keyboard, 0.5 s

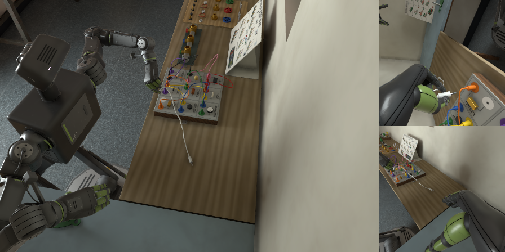R -293 868 368, -16 87 47, 94 -1 34, 96, tips 15 -12 123, 21 106 124, 4 106 125, -13 107 122, -28 104 102. L -121 1090 1002, 52 83 -17, 31 0 95, 1, tips 15 -36 124, 16 -57 126, 7 -45 63, -10 -43 56, -22 -42 51. Base. Camera 1247, 2 81 59, 100 -2 0

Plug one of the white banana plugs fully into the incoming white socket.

L> d2 f54 w37 k3 e1 l9 x1 thumb 0 8 3 index -2 -9 4 little 0 -1 -1
